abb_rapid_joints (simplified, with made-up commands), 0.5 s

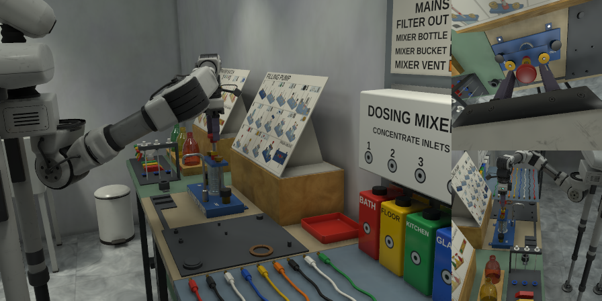R joints 32 114 -78 97 -64 98 -110, 688 179 219, 0 0 -100, -1 -100 0, 51. Torso joints 549. Base. Camera 316 -1135 485, 29 93 -23, 95 -31 -5
MoveAbsJ [31.7,114.2,-78.0,97.0,-64.2,97.9,-110.1], v10, fine, tool0;
g_MoveTo 50.5;
Set_torso [548.7];
Set_base [0.0,0.0,0.0];

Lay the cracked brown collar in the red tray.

MoveAbsJ [33.1,116.2,-76.4,95.3,-62.3,99.7,-111.9], v60, fine, tool0;
g_MoveTo 76.5;
Set_torso [550.0];
